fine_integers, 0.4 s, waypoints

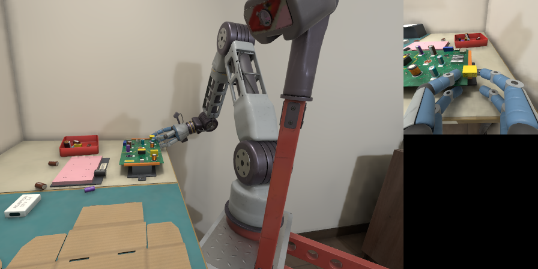R 808 -142 834, 68 63 -37, 68 -73 0, 34, tips 18 -25 147, 18 25 146, -18 25 147, -18 -25 146. Base. Camera 224 591 1129, 43 -87 -26, -88 -46 8
80777,-14186,83396,-21436,-8432,-14583,3388,1825,-2505,14673,1842,2484,14643,-1842,2467,14652,-1842,-2473,14639,0,0,0

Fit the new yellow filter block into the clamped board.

80729,-13981,83413,-21448,-8443,-14584,2433,1825,-1994,14672,1842,1832,14643,-1842,1967,14651,-1842,-1821,14638,3,5,1
